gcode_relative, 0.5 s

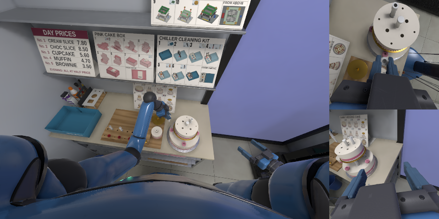R 331 -464 292, 81 42 -41, 46 -89 1, 94. L 507 3 285, 4 -49 -87, -100 -8 0, 17. Base. Camera 103 5 940, 58 4 -82, 7 -100 0

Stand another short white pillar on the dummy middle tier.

T2 G91 G1 X7.4 Y-85.8 Z24.2 A-0.1 B0.0 C-16.7 S0.0
